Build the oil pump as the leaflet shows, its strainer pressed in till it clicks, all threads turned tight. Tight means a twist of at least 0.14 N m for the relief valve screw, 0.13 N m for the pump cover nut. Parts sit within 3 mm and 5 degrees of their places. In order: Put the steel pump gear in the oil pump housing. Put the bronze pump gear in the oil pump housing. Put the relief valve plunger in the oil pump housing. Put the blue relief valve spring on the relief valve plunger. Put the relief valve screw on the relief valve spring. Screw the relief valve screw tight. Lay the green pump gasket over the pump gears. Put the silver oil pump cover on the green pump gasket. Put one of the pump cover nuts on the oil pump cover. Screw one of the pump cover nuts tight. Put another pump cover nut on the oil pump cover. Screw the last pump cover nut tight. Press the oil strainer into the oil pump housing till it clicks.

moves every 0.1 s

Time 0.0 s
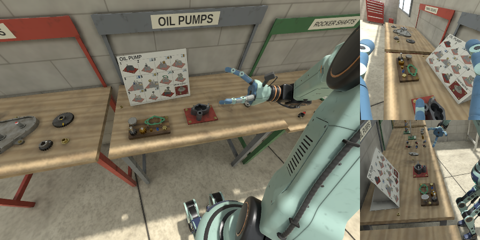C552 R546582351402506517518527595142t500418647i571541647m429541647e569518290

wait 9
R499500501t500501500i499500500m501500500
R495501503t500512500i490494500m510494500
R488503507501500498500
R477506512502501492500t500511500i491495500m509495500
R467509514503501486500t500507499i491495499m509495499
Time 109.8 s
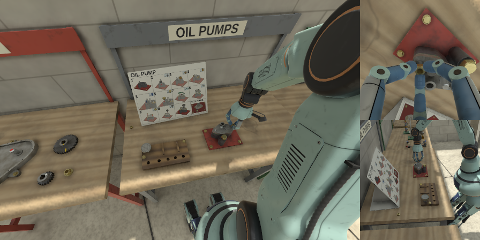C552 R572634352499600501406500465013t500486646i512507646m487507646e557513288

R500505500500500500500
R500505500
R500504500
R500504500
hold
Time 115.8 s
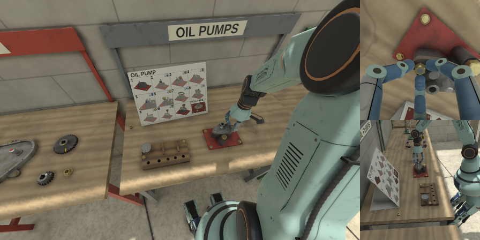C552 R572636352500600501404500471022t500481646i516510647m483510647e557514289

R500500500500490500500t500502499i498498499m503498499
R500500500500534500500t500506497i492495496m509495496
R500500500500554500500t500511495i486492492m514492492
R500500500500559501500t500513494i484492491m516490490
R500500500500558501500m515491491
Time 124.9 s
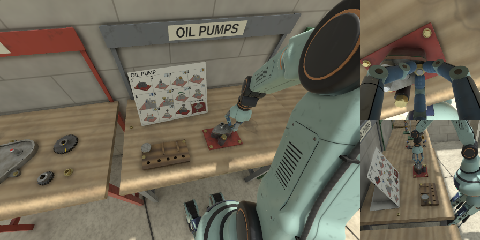C552 R572637352500600501563500422013t500485645i512507645m487507645e557514290

R500499501500552501500t500509496i488493494m512493493
R500499500500533500500t500510495i486492492m514492492
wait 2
R500499500500500500500
Rt500508496i490494494m511494494
Rt500503499i496498498m504498498
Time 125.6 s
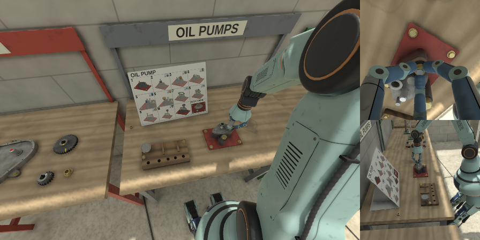C552 R572637352500600501518501402013t500486645i512507645m488507646e557514290

R500500500500495500500t500499500i501501500m499501500
R500500500500476500500t500497500i503502500m497502500
R500500500500457500500t500497500
R500500500500447500500
R500500500500446500500t500502501i498499501m502499501
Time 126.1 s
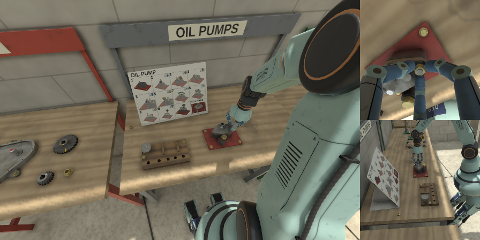C552 R572637352500600501566501425019t500482646i515509646m485509646e557514290

R500500500500455500500t500502500i497498499m503498499
R500500500500468500500t500502501i498499501m502499501
R500500500500484500500t500502499i497498498m503498498
R500500500500497500500t500507496i491495495m509495495
R500500500500511500500t500511494i486491491m515492491
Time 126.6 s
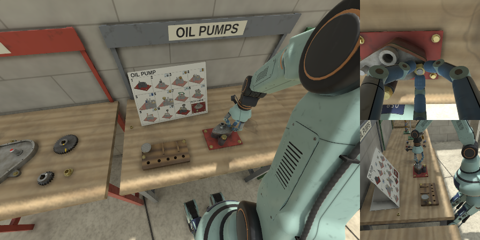C552 R572637352500600501594501465015t500485646i513508646m487508646e557514290

R500500500500524500500m514492492
R500499500500538500500i487492492
R500499500500550500500
R500499500500554500500
R500499500500552500500t500508497i490495495m510494495
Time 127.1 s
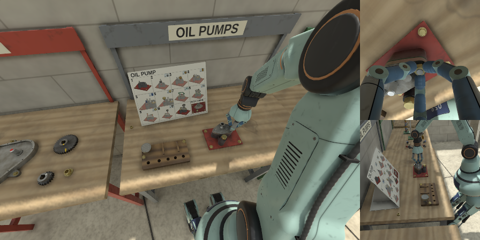C552 R572637352500600500545501411013t500485645i512507645m488507645e557515290

R500499501500532500500t500503499i496498498m503498498
R500499501500507500500t500499500i501500500m499501500
R500499500500478500500t500497500i503501500m498501500
R500500500500457500500
R500500500500447500500
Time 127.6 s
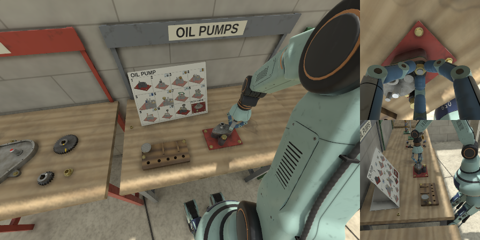C552 R572637352499600500550501413018t500483645i514508645m486508646e557515290

R500500500500447500500t500502501i498499501m502499501
R500500500500455500500t500501500i498499500m503499499
R500500500500468500500t500506498i492495497m509495496
R500500500500482500500t500510495i487492492m514492492
R500500500500496500500t500510495i487492492m514492492
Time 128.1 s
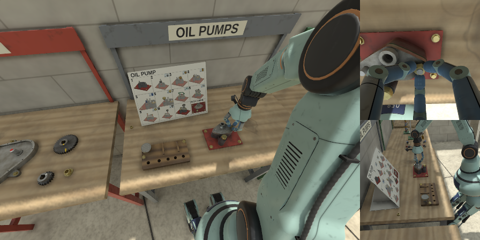C552 R572637352500600500594501466014t500485645i512507645m487507645e557515290

R500500500500512500500t500511495i487492492m514492492
R500499500501525500500t500506498i492495496m509495496
R500499500501539500500
R500500500500550500500t500506497
R500500500500555500500t500507497i491495495m510494495
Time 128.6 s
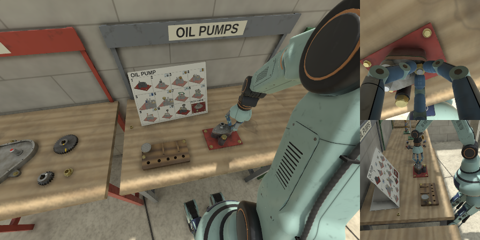C552 R572637352500600501570501428013t500485646i513507645m487507646e557514290

R500500500500551500500t500506497i492496496m508495496
R500500500500532500500t500502500i497498499m503498499
R500500500500507500500t500499500i501500500m499501500
R500500500500478500500t500496500i503501500m497502500
R500500500500456500500i503501500
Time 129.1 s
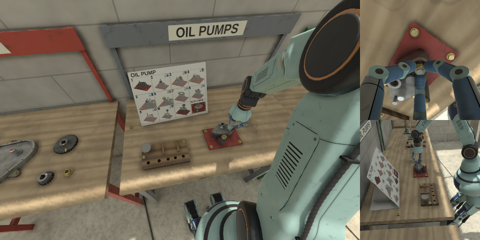C552 R572637352500600501532501405016t500484646i514508646m486508646e557514290

R500500500500447500500i502501500
R500500500500447500500t500503501i498499501m502499501
R500500500500455500500t500502500i497499499m504498499
R500500500500467500500t500502501i498499501m503499501
R500500500500483500500t500502499i497498498m504498498
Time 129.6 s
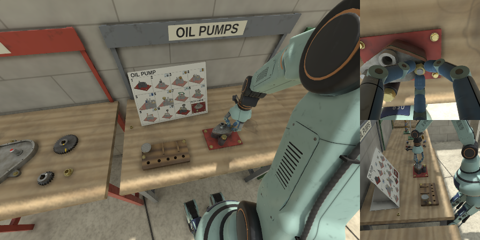C552 R572637352499600501593501462017t500483646i514508646m486508646e557514290

R500500500500497500500t500507497i491495495m509495495
R500500500500511500500t500511494i485492491m515492490
R500500500500525500500i486492492m514492491
R500499501500539500500
R500499501500550500500m513493493
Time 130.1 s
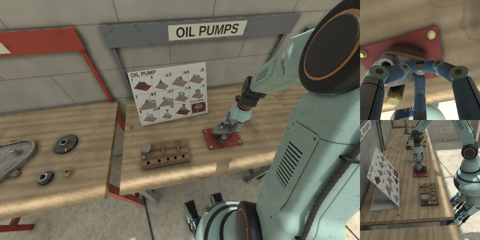C552 R572637352500600501577501436012t500486645i512507645m488507645e557515290

R500499500500555500500
R500499500500551500500t500507497i491495495m510494495
R500499500500531500500t500502499i497498498m503498498
R500499500500506500500t500499500i501500500m499500500
R500499500500479500500t500497500i503501500m497502500
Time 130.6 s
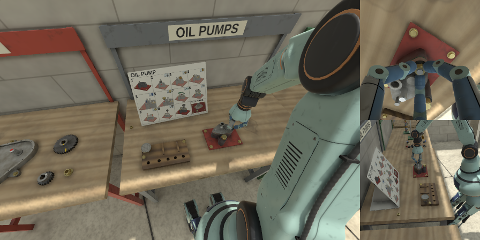C552 R572637352500600501521501402015t500485645i513508645m487507646e557514290

R500500500500457500500i502501500
R500500500500447500500
R500500500500447500500t500502501i498499501m502499501
R500500500500456500500t500501500i498499499m503498499
R500500500500468500500t500506498i492495496m509495496
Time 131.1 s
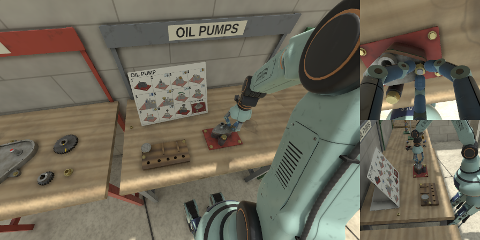C552 R572637352499600501588501453017t500483646i514508646m485508646e557514290

R500500500500483500500t500510495i487492492m514492492
R500500500500497500500t500510495i487493493m514492492
R500500500500512500500t500510495i487492493
R500499500500524500500i487493493
R500499500500538500500
